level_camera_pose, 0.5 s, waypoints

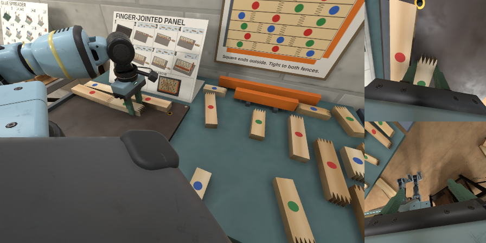R 308 87 -247, 0 100 0, 54 0 -84, 110. L -169 363 451, 0 100 0, -39 0 -92, 39. Base. Head 57 44. Camera 1245, 0 69 72, 100 0 0
R577522188500600500554500416110 L458591363500600500461500408039 B500500500 E500500

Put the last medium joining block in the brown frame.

L456591364500600501461501408033
